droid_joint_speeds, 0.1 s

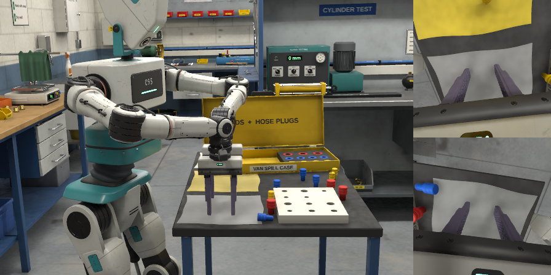R joints 81 34 -95 97 -99 81 134, 462 -140 23, 0 0 -100, -94 -34 0, 60. L joints 83 13 -99 94 82 -80 12, 411 0 24, 0 0 -100, 94 33 0, 60. Torso joints 371. Base. Camera 1015 -1460 576, -40 89 -22, 91 41 -3

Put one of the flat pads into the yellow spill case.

[-0.04, -0.01, -0.02, -0.02, -0.04, -0.04, 0.00, 0.53, -0.06, -0.01, -0.03, -0.03, -0.06, 0.04, -0.01, 0.53, 0.000, 0.000, 0.000, 0.00]
